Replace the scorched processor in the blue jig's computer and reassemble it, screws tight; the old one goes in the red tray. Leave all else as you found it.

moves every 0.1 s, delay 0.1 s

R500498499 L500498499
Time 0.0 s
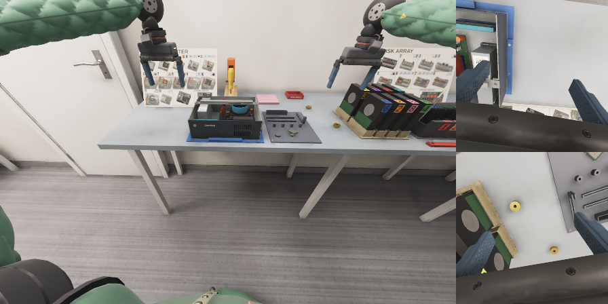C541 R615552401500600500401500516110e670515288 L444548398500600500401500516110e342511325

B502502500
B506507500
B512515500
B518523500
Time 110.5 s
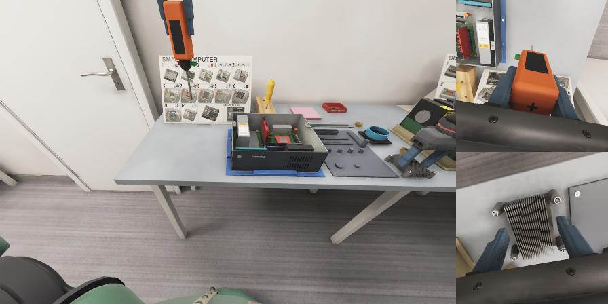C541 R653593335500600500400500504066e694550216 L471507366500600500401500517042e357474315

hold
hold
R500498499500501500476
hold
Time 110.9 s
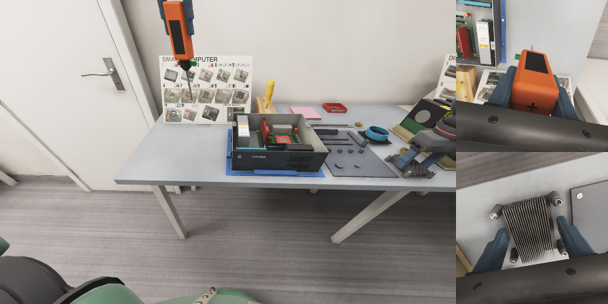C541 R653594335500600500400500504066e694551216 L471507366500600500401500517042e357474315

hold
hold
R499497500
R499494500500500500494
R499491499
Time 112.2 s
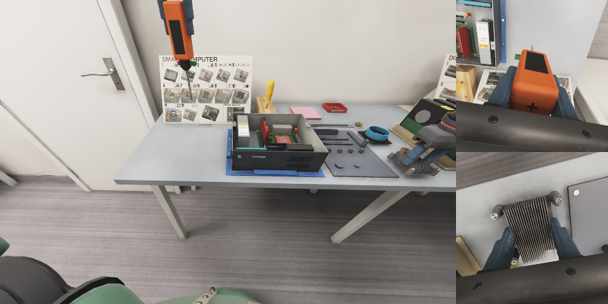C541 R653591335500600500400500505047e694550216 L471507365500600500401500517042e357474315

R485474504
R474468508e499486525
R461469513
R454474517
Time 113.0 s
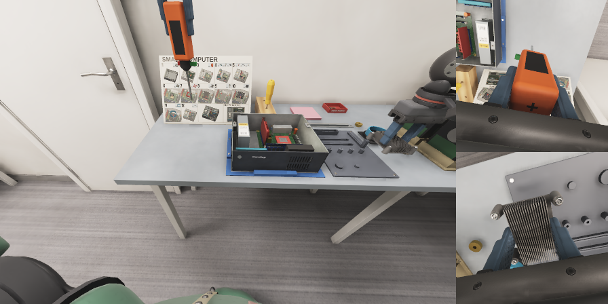C541 R628574344500600499400500505047e692541238 L471508365500600500401500517042e357474315

R448486518e487481549
R447486518e484481551
R447486519e482482551
R448486518e479483551
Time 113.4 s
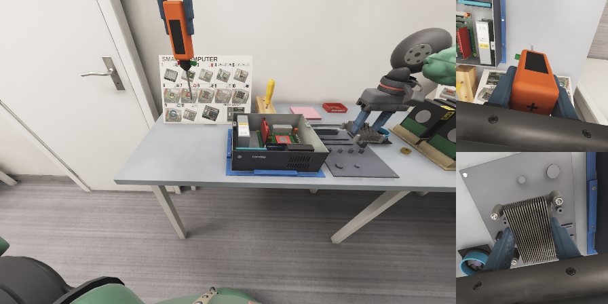C541 R604569354500600499400500505047e685530263 L472507365500600500401500517042e357474315

R448487518e477483550
R447486518e474482550
R446486518e471482550
R448488518e471485547
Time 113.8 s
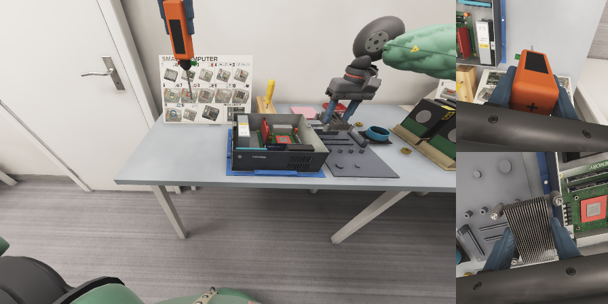C541 R585565361500600499400500505047e678524277 L472507365500600500401500517042e357474315

R448494518e469488547
R450503517e468492545
R458520514e473503539
R469534511e482513530
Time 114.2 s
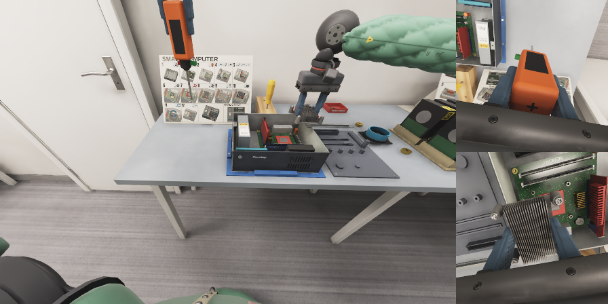C541 R562564369500600499400500505047e664518299 L472507365500600500401500517042e358474314

R483543506e491519520
R494543501e496519512
R500533499
R501520498
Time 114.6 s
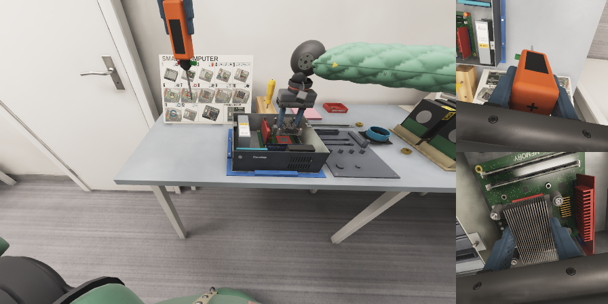C541 R556579372500600499400500505047e662523304 L472508365500600500401500517042e358474314

R500508499
hold
hold
hold
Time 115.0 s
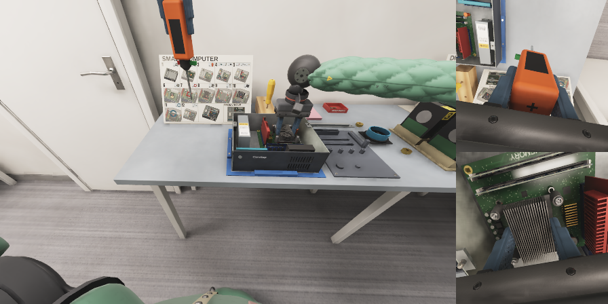C541 R556585372500600500400500505047e662526304 L472507365500600500401500517042e357474314

hold
hold
R501498498
R502498498
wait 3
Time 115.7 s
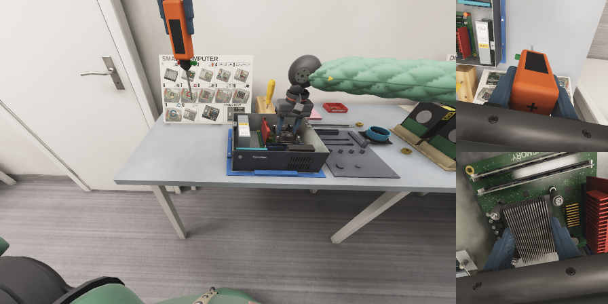C541 R556585372500600500400500505047e663526304 L472507365500600500401500517042e357474314

R500500499
R500502499
R500503499
R500503499501500500500
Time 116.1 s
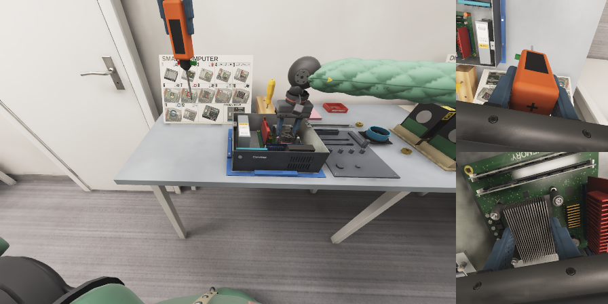C541 R556587372500600500400500505047e663527304 L472507365500600500401500517042e358474314

R500502499
R500501499
R500501499
R500502499
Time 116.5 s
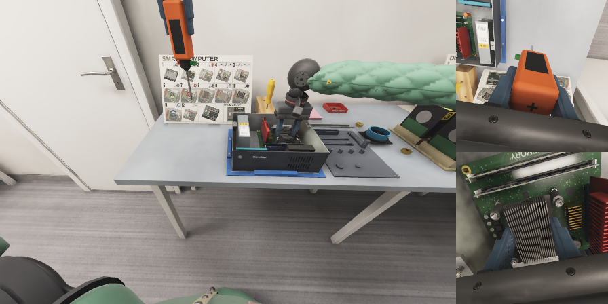C541 R556588372500600500400500505047e663528304 L472507365500600500401500517042e358474314

hold
hold
hold
hold
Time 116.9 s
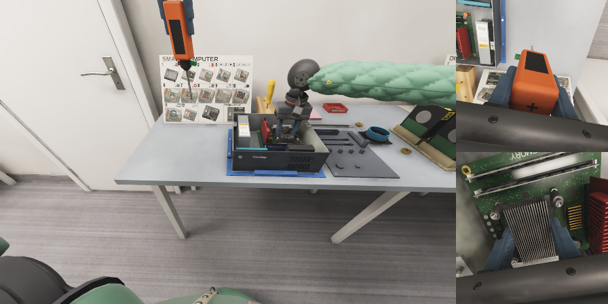C541 R556588372500600500400500505047e663528304 L472508365500600500401500517042e358474315

hold
R500499499
R500497499
R500494499
